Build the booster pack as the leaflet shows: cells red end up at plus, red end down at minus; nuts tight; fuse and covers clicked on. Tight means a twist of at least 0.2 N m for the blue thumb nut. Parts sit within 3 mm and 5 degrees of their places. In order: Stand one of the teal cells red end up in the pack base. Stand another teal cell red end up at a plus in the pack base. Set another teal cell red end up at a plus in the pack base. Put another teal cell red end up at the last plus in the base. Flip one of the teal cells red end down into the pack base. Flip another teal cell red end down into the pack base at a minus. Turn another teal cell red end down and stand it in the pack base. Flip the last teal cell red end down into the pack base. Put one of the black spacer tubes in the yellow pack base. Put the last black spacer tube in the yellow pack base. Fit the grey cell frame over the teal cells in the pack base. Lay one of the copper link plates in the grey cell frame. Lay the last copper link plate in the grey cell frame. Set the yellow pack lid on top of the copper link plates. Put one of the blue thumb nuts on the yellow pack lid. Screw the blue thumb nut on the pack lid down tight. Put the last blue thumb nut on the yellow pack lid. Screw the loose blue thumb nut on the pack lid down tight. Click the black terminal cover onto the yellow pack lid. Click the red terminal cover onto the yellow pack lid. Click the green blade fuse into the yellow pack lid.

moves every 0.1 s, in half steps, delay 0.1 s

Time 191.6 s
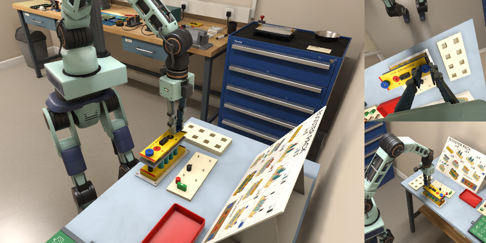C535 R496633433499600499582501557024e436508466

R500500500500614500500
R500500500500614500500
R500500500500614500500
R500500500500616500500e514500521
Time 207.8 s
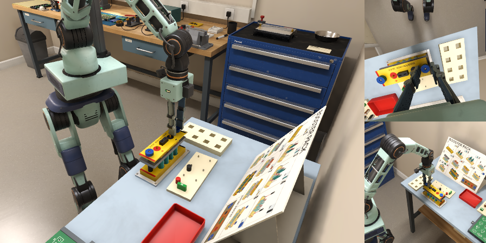C535 R496633433499600499537501593032e432509460

R500502500500384500500
R500500500500386500500
R500500500500386500500
R500500502500384500500
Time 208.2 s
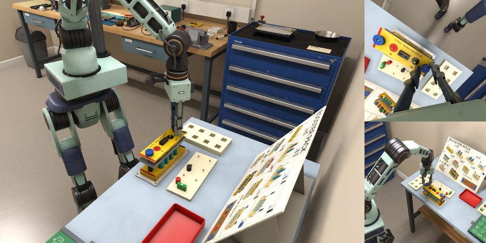C535 R496634433500600499453501588032e428512454

R500500500500390500500e477520463
R500500500500394500500
R500500500500420500500
R500500500500446500486
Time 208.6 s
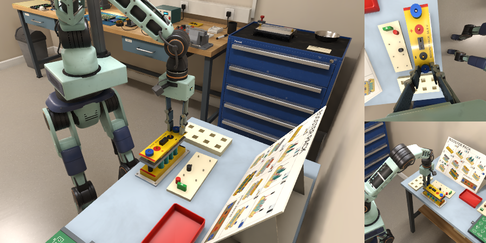C535 R496634433500600499404501528032e423515447

R500500500500472500500
hold
hold
hold
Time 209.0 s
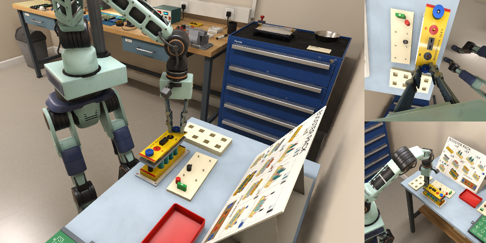C535 R496634433500600499401500511025e423516446

hold
R500500500500500500490
hold
hold
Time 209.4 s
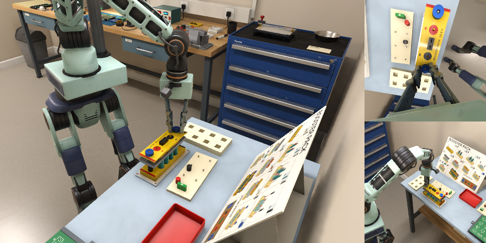C535 R496634433500600499401500511024e423516446

hold
hold
R500500500500520500500
R500500500500544500500
R500500500500574500500
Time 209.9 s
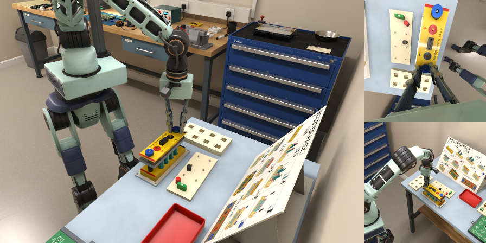C535 R496634433500600499402500521024e424515448

R500500500500598500500
R500500500500608500500
R500500500500614500500
R502500500500616500500
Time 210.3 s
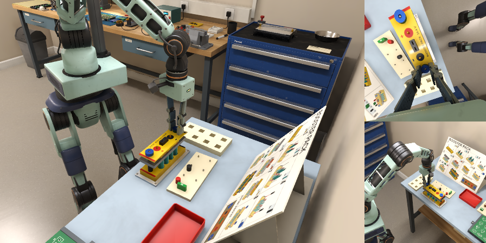C535 R496634433500600499441501581024e428511455

R502500500500616500500e519490526
R502500500500618500500
R500500500500616500500
R500500500500614500500
